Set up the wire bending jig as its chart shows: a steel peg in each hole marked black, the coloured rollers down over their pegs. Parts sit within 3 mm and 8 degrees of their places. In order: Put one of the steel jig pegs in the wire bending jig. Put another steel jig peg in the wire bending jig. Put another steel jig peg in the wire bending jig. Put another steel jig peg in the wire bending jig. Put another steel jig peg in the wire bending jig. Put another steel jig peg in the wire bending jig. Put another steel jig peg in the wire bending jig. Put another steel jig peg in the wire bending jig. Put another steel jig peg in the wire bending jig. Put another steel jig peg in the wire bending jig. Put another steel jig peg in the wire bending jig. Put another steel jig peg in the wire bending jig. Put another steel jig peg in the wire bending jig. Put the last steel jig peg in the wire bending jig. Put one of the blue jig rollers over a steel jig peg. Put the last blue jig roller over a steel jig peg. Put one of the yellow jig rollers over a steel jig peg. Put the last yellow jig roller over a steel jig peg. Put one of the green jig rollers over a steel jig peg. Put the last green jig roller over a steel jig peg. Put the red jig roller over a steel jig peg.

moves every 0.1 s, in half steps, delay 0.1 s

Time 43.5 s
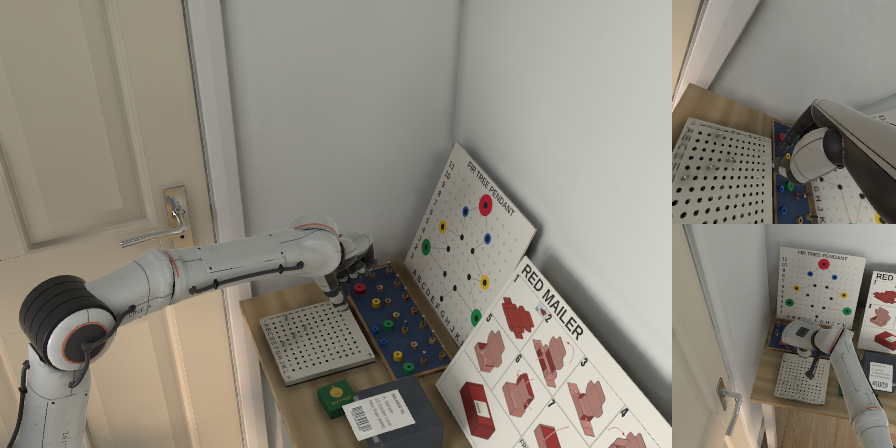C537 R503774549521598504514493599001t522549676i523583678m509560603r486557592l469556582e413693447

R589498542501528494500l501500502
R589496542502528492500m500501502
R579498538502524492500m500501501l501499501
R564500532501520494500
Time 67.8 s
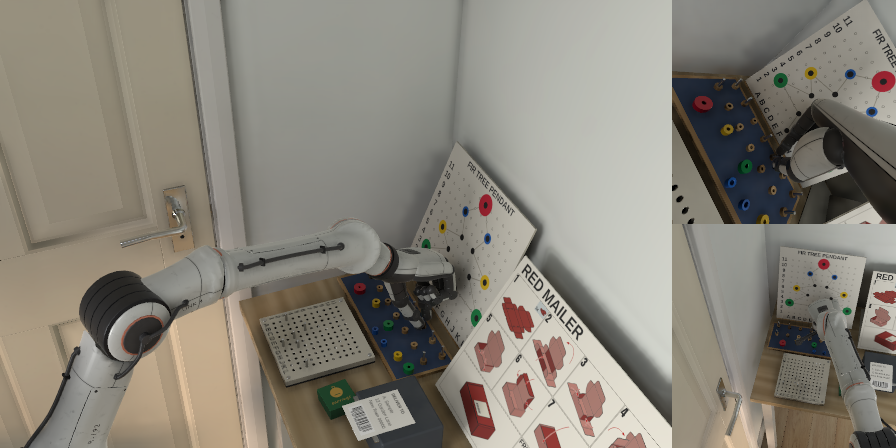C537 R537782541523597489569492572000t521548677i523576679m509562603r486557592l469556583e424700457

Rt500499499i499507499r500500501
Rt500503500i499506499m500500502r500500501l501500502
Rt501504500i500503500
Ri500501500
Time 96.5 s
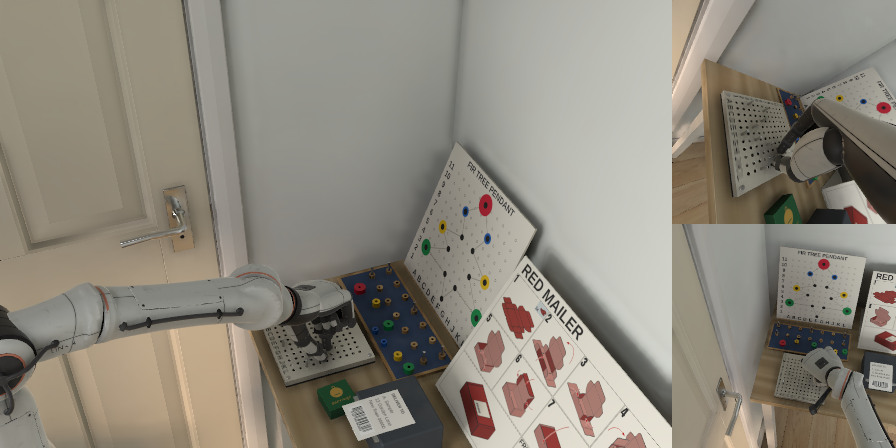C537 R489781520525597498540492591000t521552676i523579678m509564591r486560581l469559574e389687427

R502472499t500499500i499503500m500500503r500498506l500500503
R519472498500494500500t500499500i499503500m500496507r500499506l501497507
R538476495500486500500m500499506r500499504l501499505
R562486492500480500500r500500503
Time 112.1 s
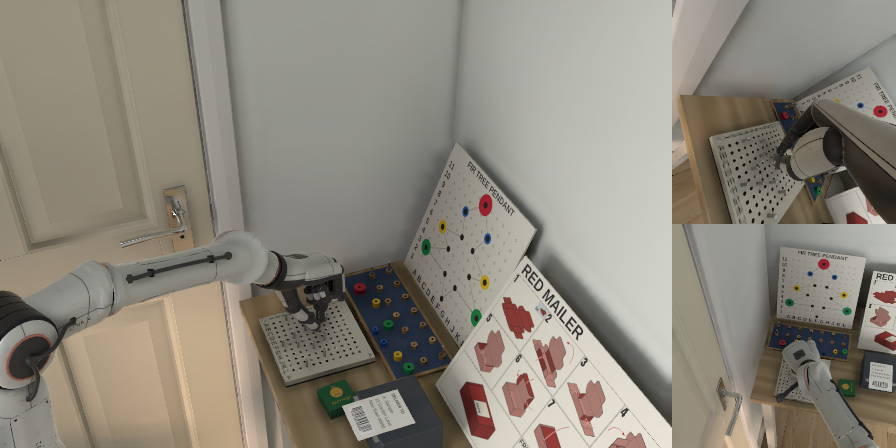C537 R486780536525597493555491583000t521555676i523577678m509563592r486559582l469558574e394687434

R504506499
R504506499
R502504499
R500504498
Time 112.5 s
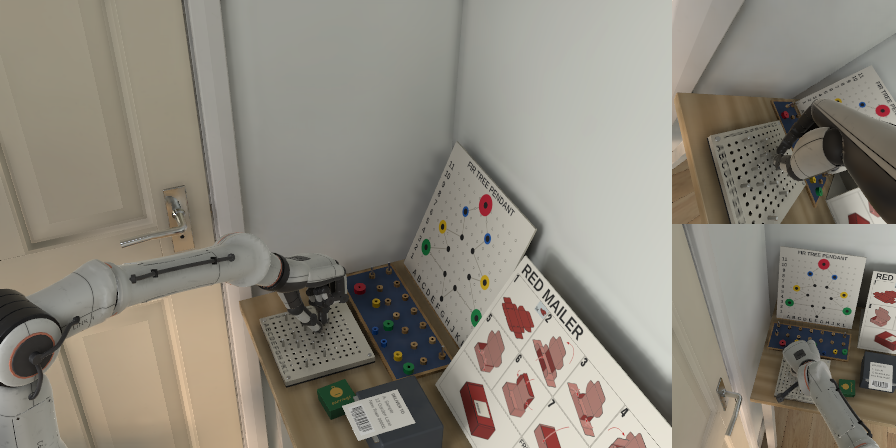C537 R487781536525597493555492583000t521555676i523577678m509563592r486559582l469558574e395688435

R499504498
R499504498
R498504500
hold
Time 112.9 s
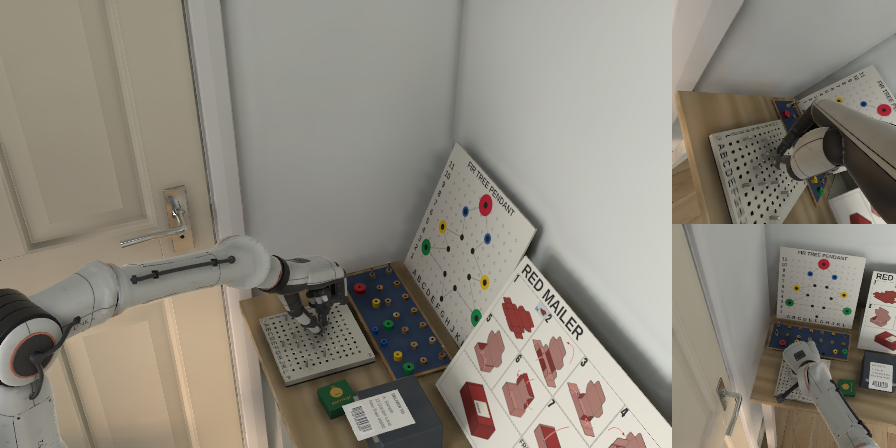C537 R487782536525597493555492583000t521555676i523577678m509563592r486559582l469558574e395688435

R500500498
hold
hold
R500500500i501496499r500501499
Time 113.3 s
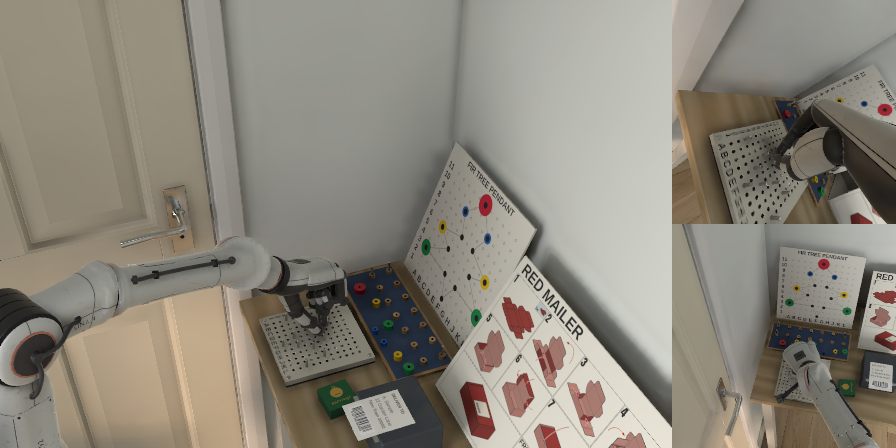C537 R487782536525597493555491583000t521555676i523577678m509563592r486559582l469558574e395688435

Rt500502499i500498499
Rt500499500i500501500r500499500
Rr500499500
R499490498t500498500i500502500
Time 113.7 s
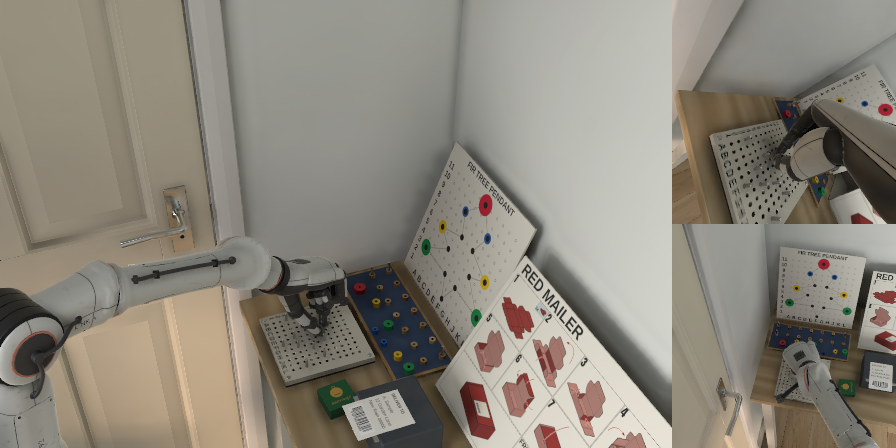C537 R487783536525597493555492583000t521554677i523578678m509563592r486559582l469558574e395688435

R499482498t500498500i499502500
R500474498t500495500i499505500m500500501r500500501l500500501
R502470500t500498500i499504500m500500503r500500504l500499502
R511472515500494500500t500498500i499504500m500501506r500500505l501496504
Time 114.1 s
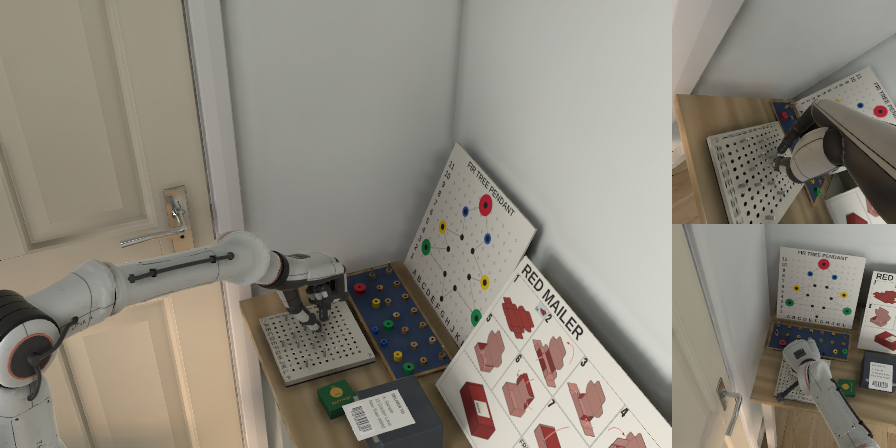C537 R487778537525597494555491583001t521550677i523581678m509563593r486559583l469558575e394687434

R521476534500488502500i500502500m500501506r500499504l501497505
R536488554501480504500m500501505r500500503l501498504
R550494574503472505500r500500503
R558500584503468505500m500500503r500500503l501500503
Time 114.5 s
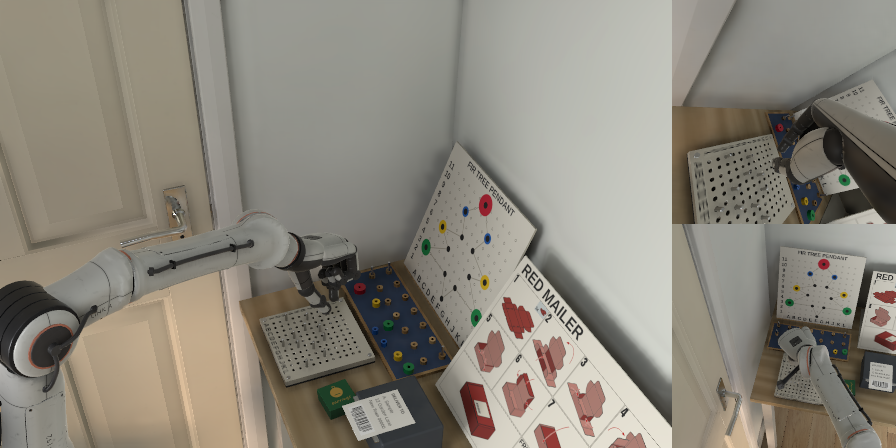C537 R494775548523597497543493590003t521550676i523583678m509564600r486558588l470555580e403690443

R559500588503468505500m500500503r500500503
R559500586505468505500r500500503l501500502
R559498586507468506500m500499502l500500502
R550500574507472504500r500499502
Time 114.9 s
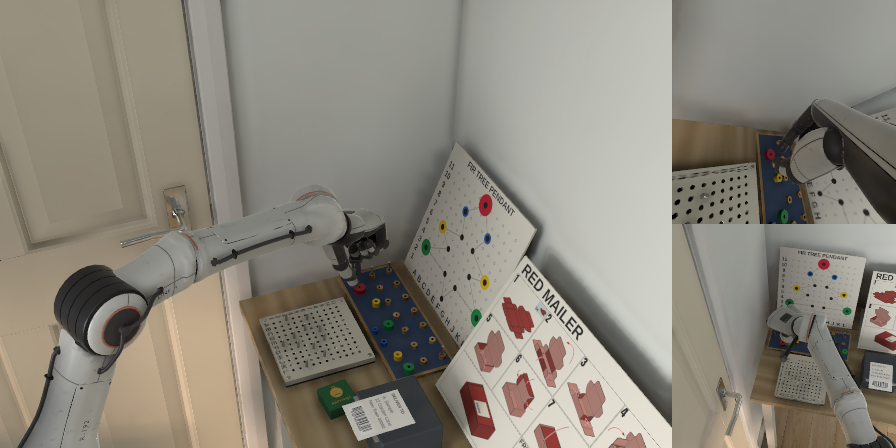C537 R508775570518598503517494598003t521549677i523583678m509563603r486558592l470555583e422700460

R540502557506478501500m500499502l500501502
R524504537506486501500r500499501
R512508519504492501500m500499502
R504506507
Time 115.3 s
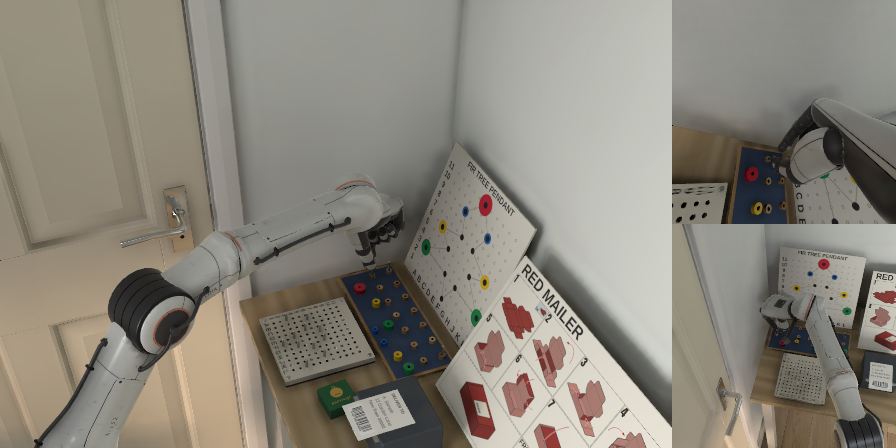C537 R513776578516599506507492599002t521549677i523583678m509562605r486557593l470555585e431709468

R502500500
hold
hold
hold
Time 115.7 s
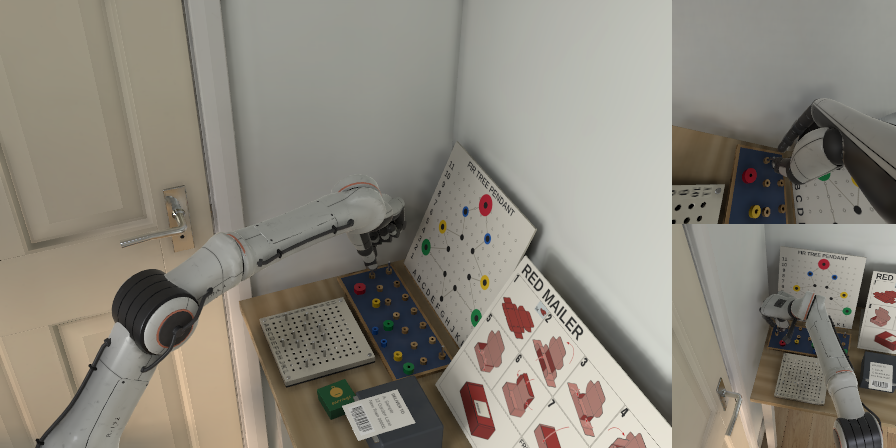C537 R513776578516598507507492599002t521549677i523583678m509562606r486557593l470555585e431709468

R499508498
R499518496
R500522498
R500518498t500503500i500498500
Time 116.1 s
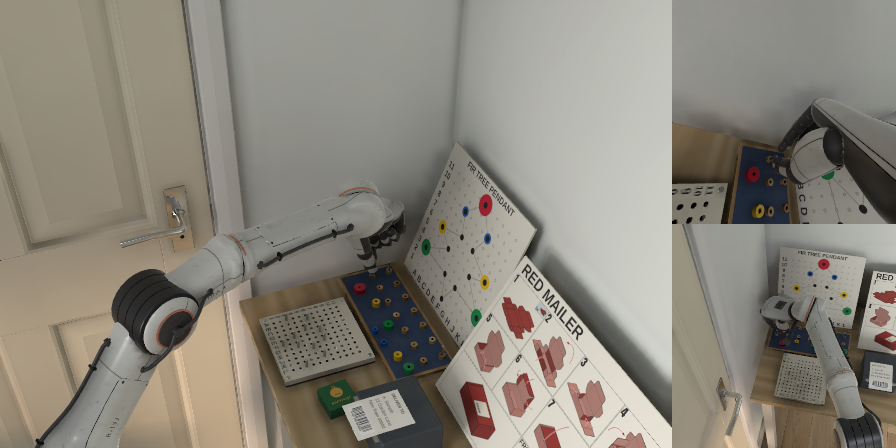C537 R513780578516598507507492599002t521549677i523583678m509562606r486557593l470555585e431709468

R499514498t500505500i500496500
R499508498
Rt500504500i500496500
Rt500504500i501496500
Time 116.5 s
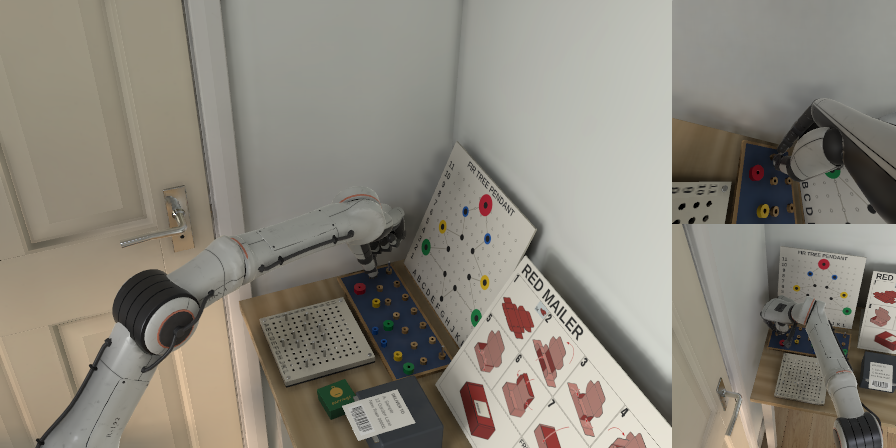C537 R513782578516598507507492599000t521555677i523579678m509562606r486557593l470555585e432709469

Rt500504500i501496500
Rt500502499i500498499m500500499l500500499
Rt501505498i501494498m500500496r500500497l500501497
Rm500499495r500500496l501501496
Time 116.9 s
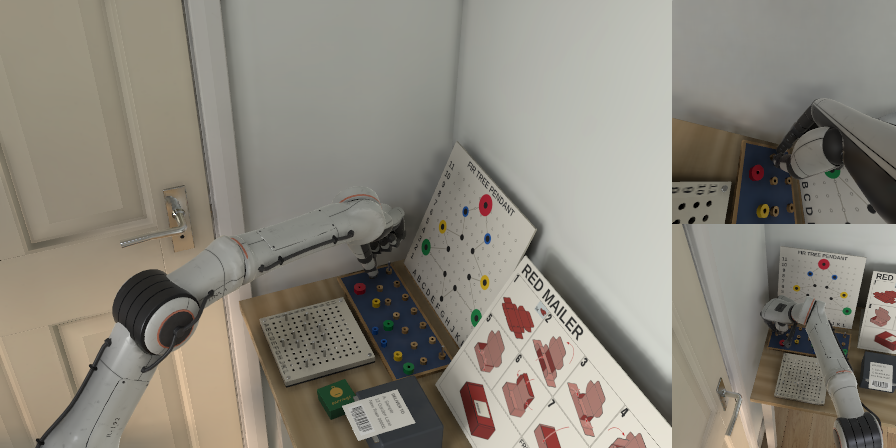C537 R513782578516598507507492599000t521555677i523578678m509562604r486557593l469556584e432709469

Rt501507498i501494498m500500495r500500496l501501496
R499492498t500506498m500500495r500500496l501501496
R499484498m500500495r500500496
R500476500m500500496r500501496l500501497
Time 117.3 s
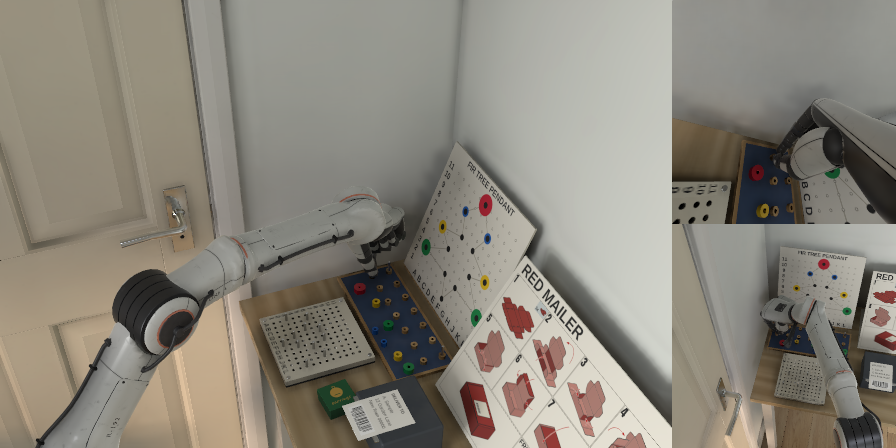C537 R513780578516598507507492599000t521556676i523577678m509562597r486557586l470557578e431709468

R499472498m500500496r500501496l500501497
R490472483500498500500
R479476466500496500500m500501497r499501497l500501497
R468484447500494500500
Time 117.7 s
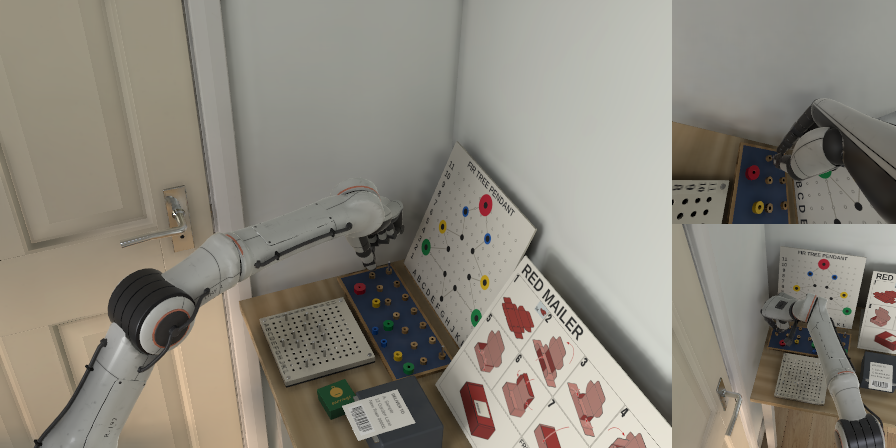C537 R511775574517598508506491599000t521556676i523577678m509562593r486558583l469558575e429706465

R460494428500490500500
R452498418500488502500m500500499r500502499
R450498416500488502500
R450498416498488501500
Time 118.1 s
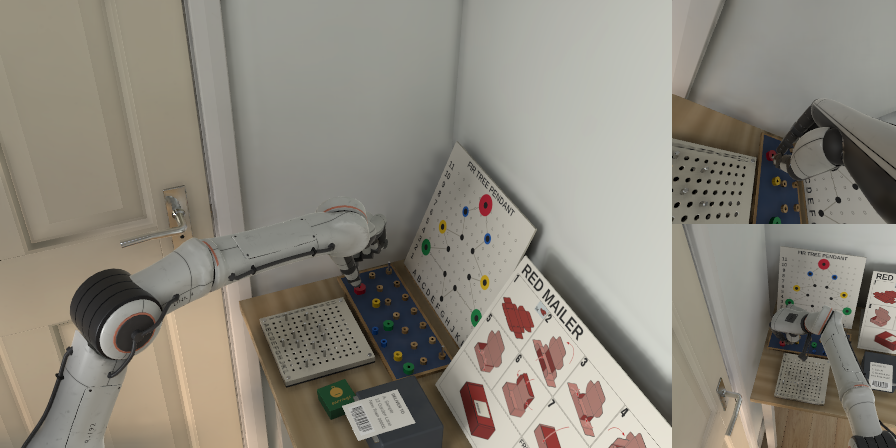C537 R501775558517598510498490599000t521556676i523577678m509563592r486560581l469559574e419696453

R450500416497488503500
R457506430497490503500
R468512447497492503500
R483518469
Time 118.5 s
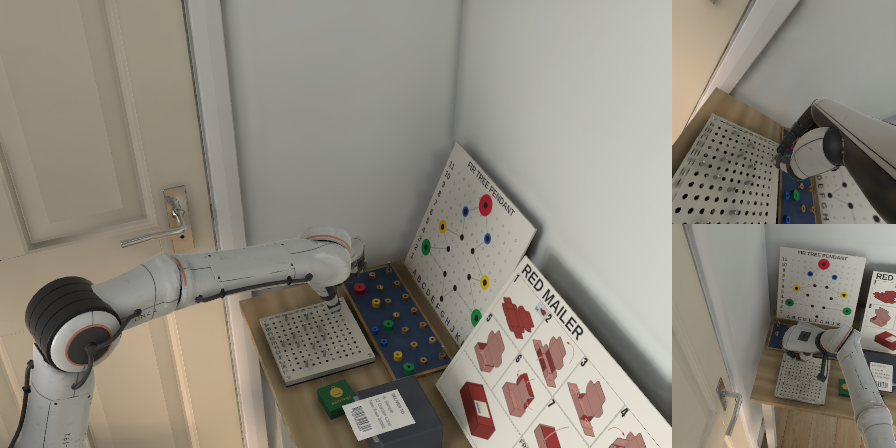C537 R492776543516598511491490599000t521556676i523577678m509563592r486560581l469559574e410691443

R493518486
R497510495
hold
hold
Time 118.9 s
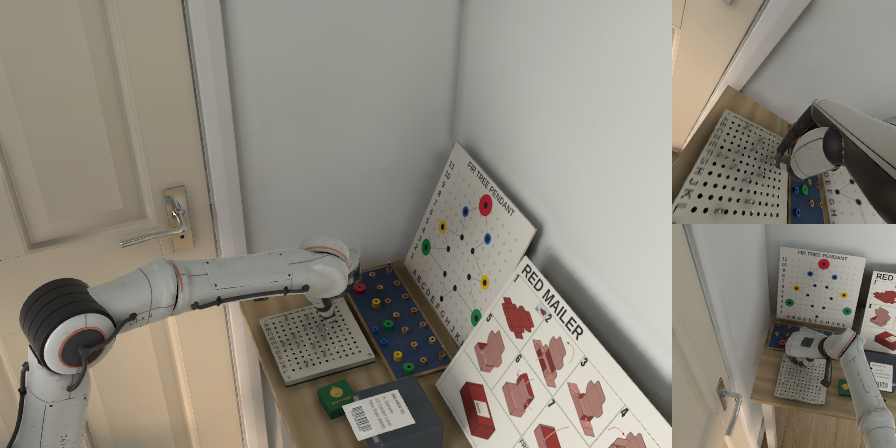C537 R491779541515598510490491599000t521556676i523577678m509563592r486560581l469559574e410691443

R500498500
hold
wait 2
R500500498
R502504499501500502500
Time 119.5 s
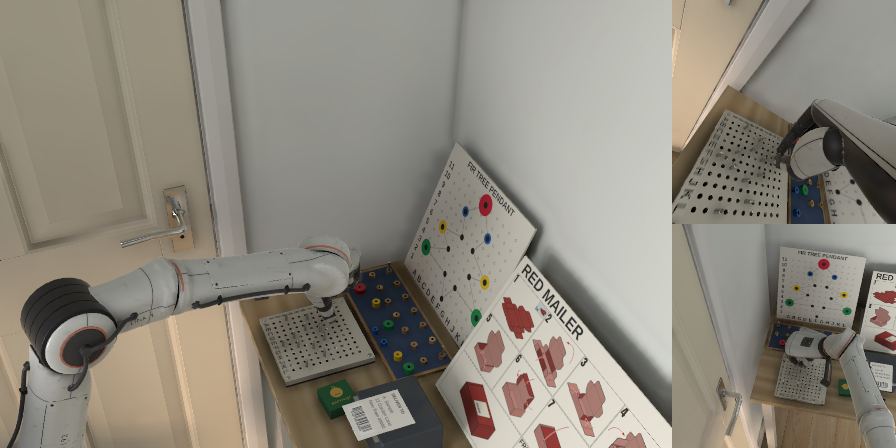C537 R491779541514598510490491599000t521556676i523577678m509563592r486560581l469559574e410691443

R504506501
R503506503
R501504502
R500504500502500500500
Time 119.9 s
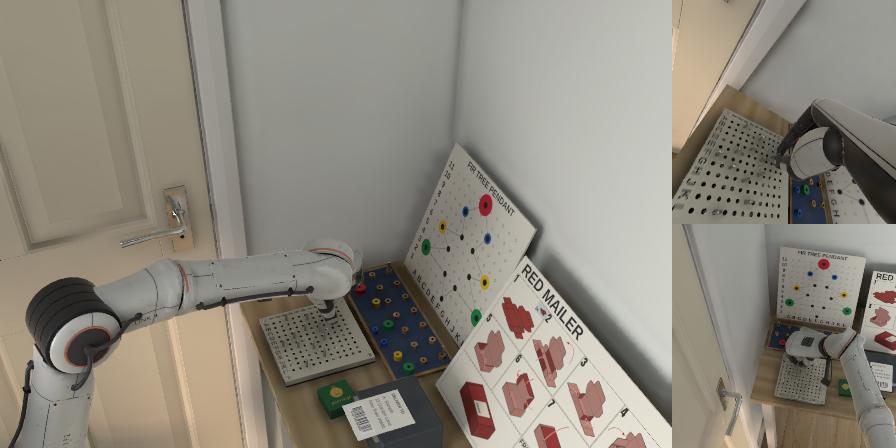C537 R492781542513599510490491599000t521556676i523577678m509563592r486560581l469559574e412692444

R499504498
R499504498t502506498
R499504498
R499504498
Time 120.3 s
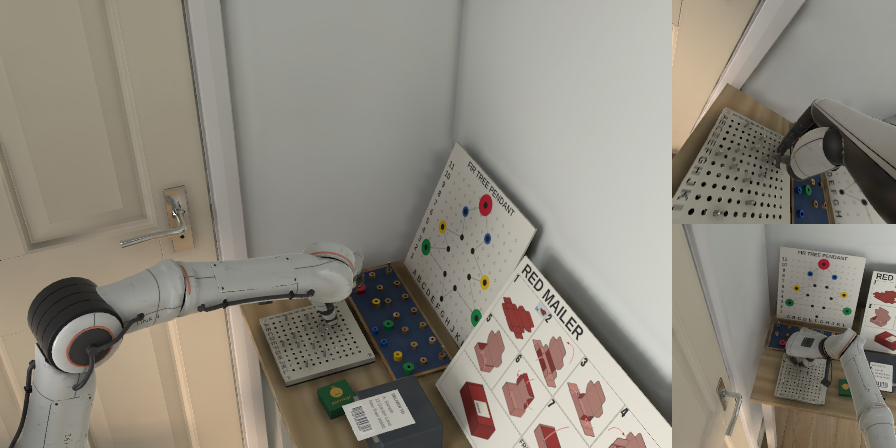C537 R492782542513599511490490599000t522556676i523577678m509563592r486560581l469559574e412692444

hold
hold
hold
R498500500t500503499i500497499
Rt499500500i500499500
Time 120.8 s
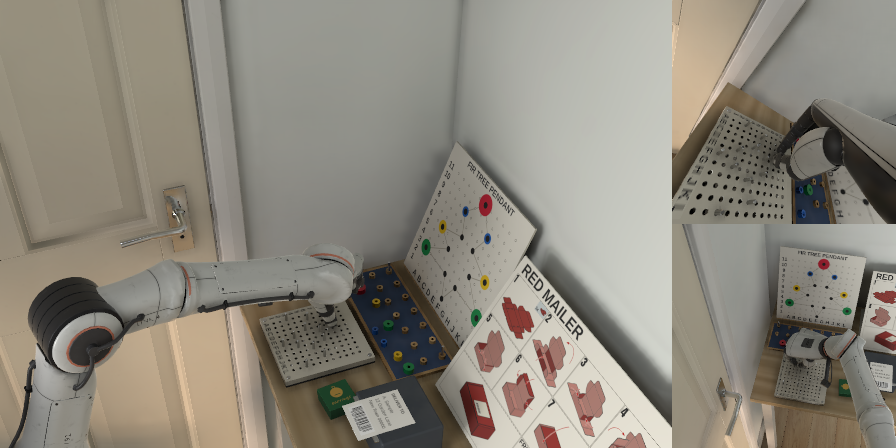C537 R492782542513599511490490599000t522556676i523577678m509563592r486560581l469559574e412692444

Rt500499500i500501500
Rt500498500i500502500
R500490498t501498500i500503500
R500482498t501497500i500503500
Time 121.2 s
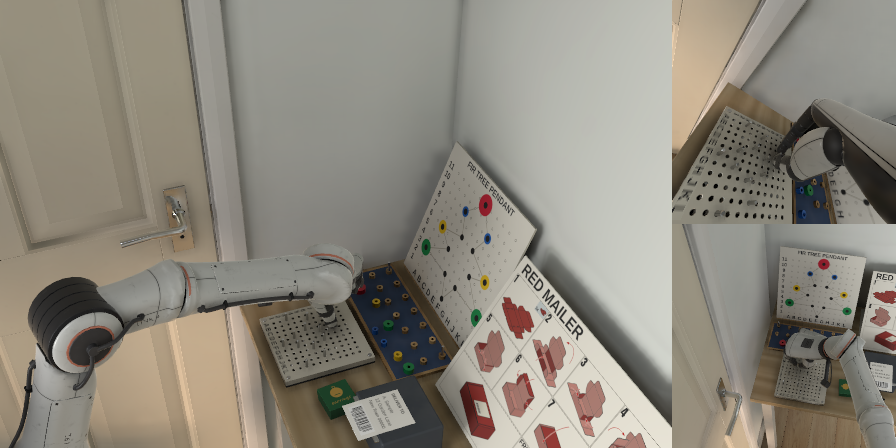C537 R492782542513599511490490599000t522553676i523579678m509563592r486560581l469559574e412692444

R499474498t500497500i499504500m500500502r500499502l500499502
R500470500m500501505l501498505
R511470515500500498500t499498500m500500506r500495505l500499505
R525476533499500498500m499501506r500498508l500500505
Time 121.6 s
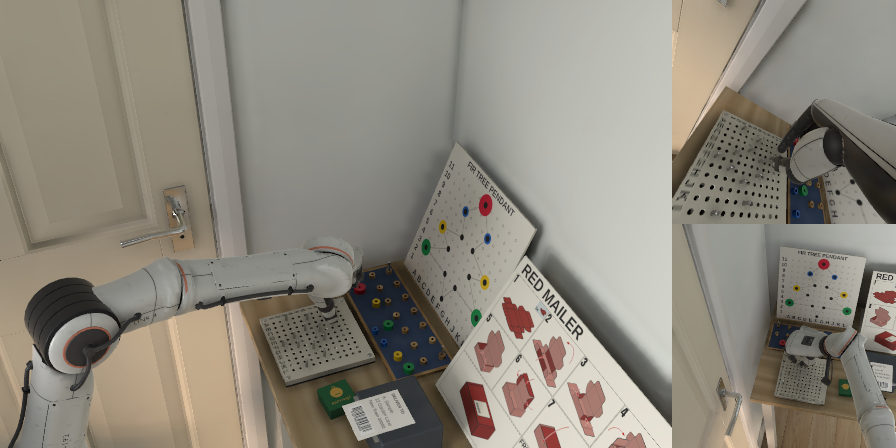C537 R493776543514598511490490599002t522550676i522583678m509563596r486558584l469557578e412692444

R541488553499500496500m499500503r500499507l500500504
R553494570499500494500m500500503r500501505
R559498580501500494500m500500503r500500503l500500502
R562500583502500492500m500500503r500500503l501499502
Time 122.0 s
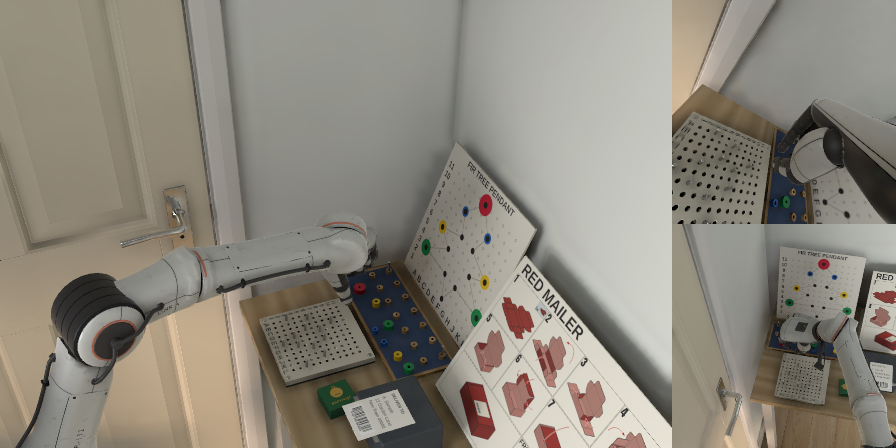C537 R502774556516598510490492599002t521550676i522583678m509563600r486557591l469557582e423698455

R564500585502500490500m500500503
R562498585502500490500
R555498571504500493500m500499502l501499501
R542500557504500493500
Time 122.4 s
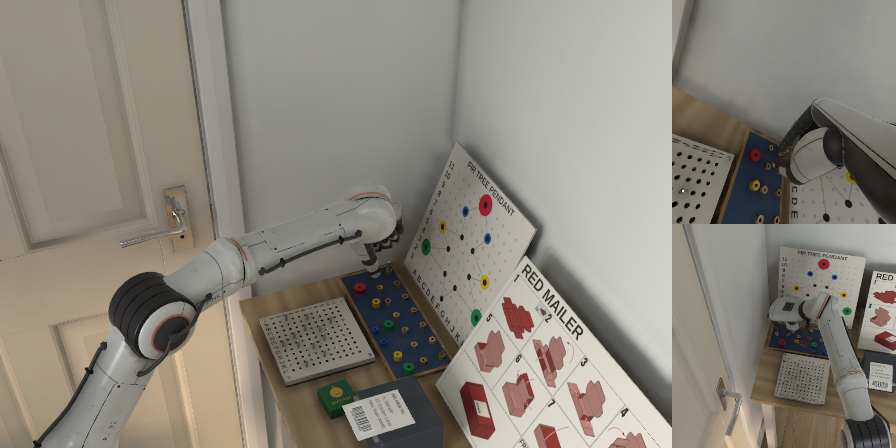C537 R518775576520597509489493599002t521550676i522583678m509563604r486557594l470556584e436713469

R526504535m500499501
R514506520
R507504506
R502500500503500497500
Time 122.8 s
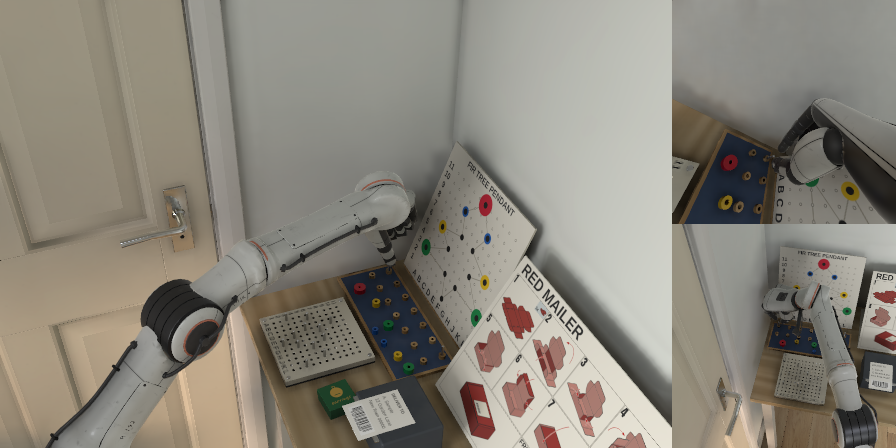C537 R522776581522597510489493599002t521550676i522583678m509562605r486557594l470556585e440719473

hold
hold
hold
R498508500
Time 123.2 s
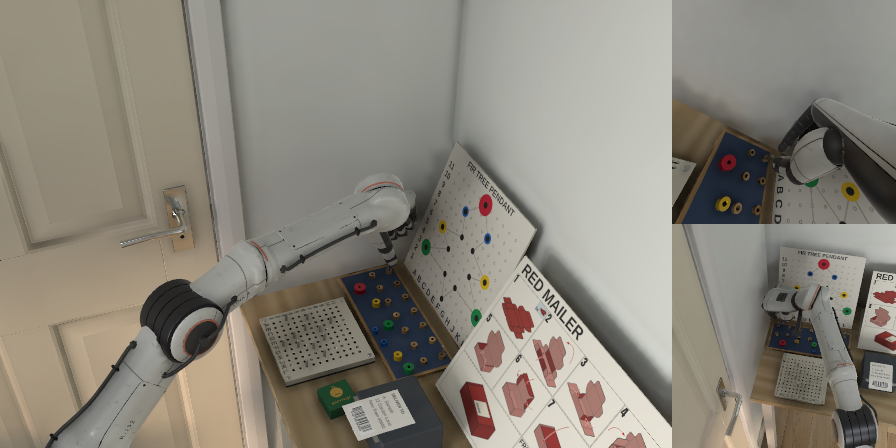C537 R522776581523597510489492599002t521550676i522583678m509562605r486557594l470556585e439718473

R498518500
R498520500
R499518498t500502500i500498500
R499512498t500504500i501496500
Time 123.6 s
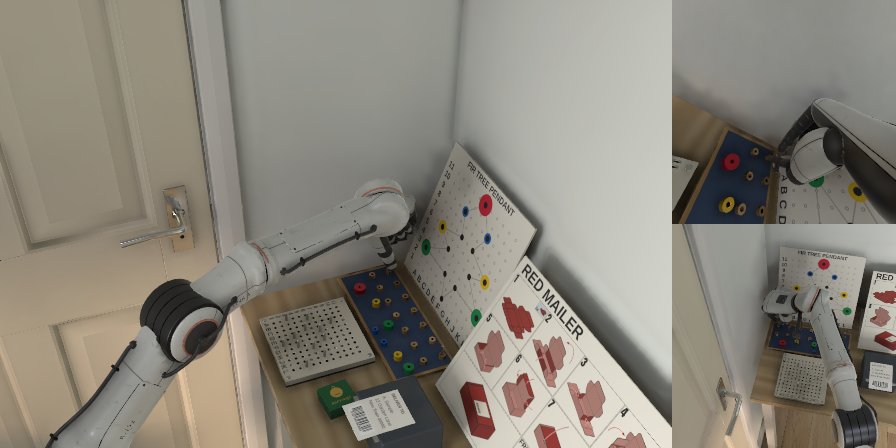C537 R522780581523597510489492599002t521550676i522583678m509562605r486557594l470556585e439718473

R500508498i501496500
Rt500504500i501495500
Rt500503500i500496500
Rt500504500i500495500
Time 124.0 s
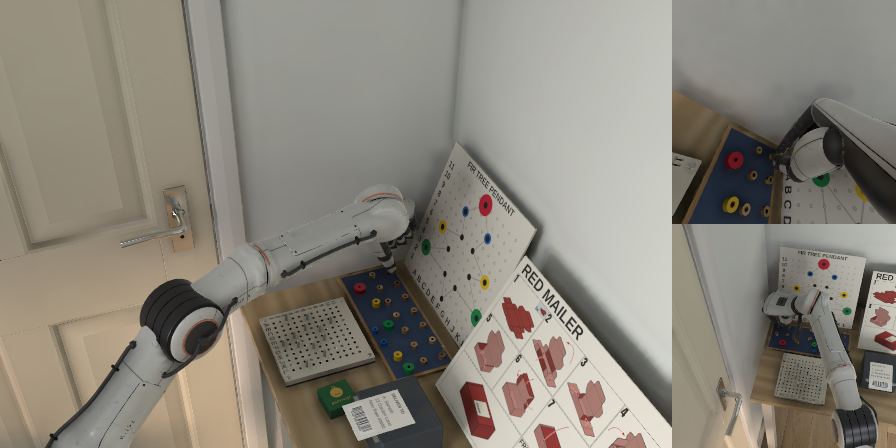C537 R522782581523597511489492599000t522554677i523578678m509562605r486557594l470556585e439718473

Rt500501499i500498499
Rt500505498i501495498m500500497r500501497l500500497
Ri501495498m500499495r500500496l500500496
Rt501506498i501494498r500500496l501500496
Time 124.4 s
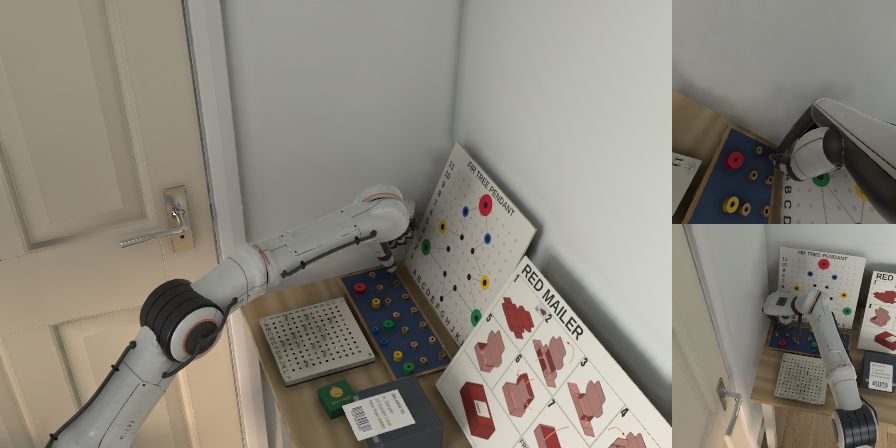C537 R522782581523597511489492599000t521555676i523577678m509562603r486557592l470556583e439718473

R498492500m500500495r500500496l501501496
R498484500m500500495r500500496
R499476498r500500496l500501497
R499472496m500500496r499501496l500501497
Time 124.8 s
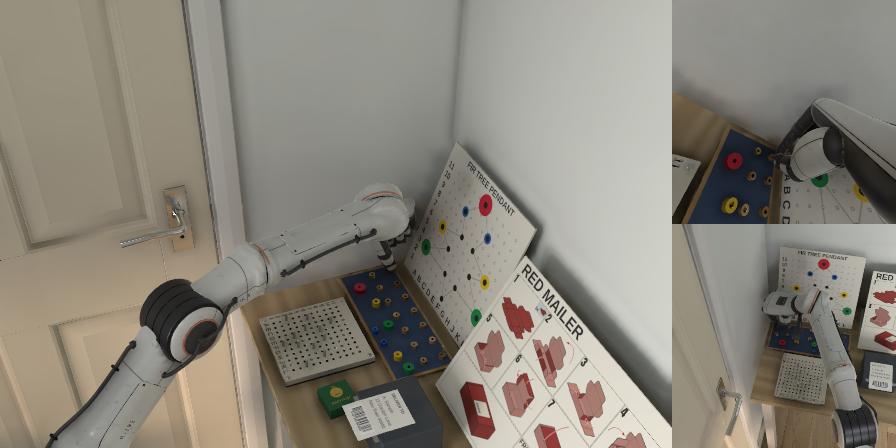C537 R522780581523597511489492599000t521555676i523576678m509562597r486557587l470557578e439718473

R492472482
R480476462m500501497r499501497l500501498
R470484439
R460492420m500501498r500502498l500501498
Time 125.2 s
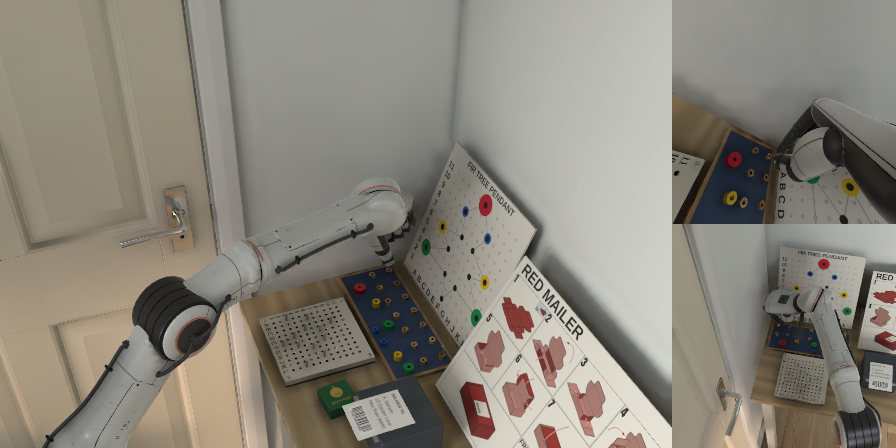C537 R518775573524596511489491599000t522555676i523576678m509563593r486558583l469558575e434709466

R454498411
R451498406
R451498406
R449498405
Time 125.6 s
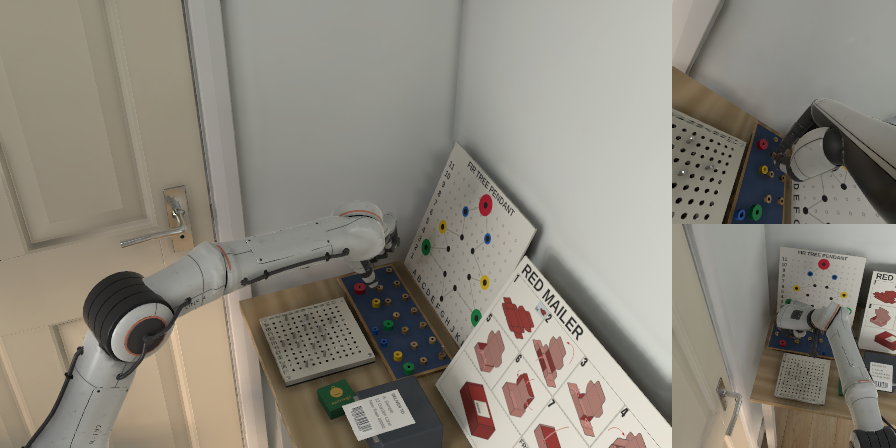C537 R509775556525596512489491599000t522555676i523576678m509563592r486559582l469559574e420696451

R451500404
R453500406
R459506422
R470512439
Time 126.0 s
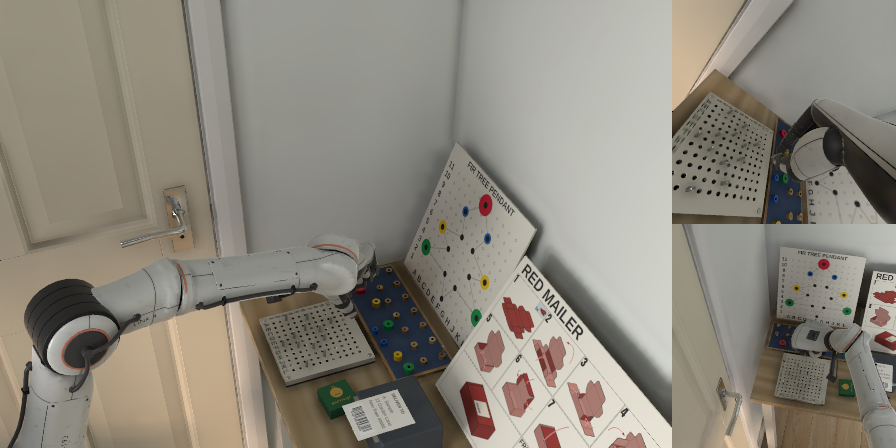C537 R499775536525596512489490599000t522555676i523576678m509563592r486559582l469559574e407690439

R482518465
R493518486
R499512498
hold
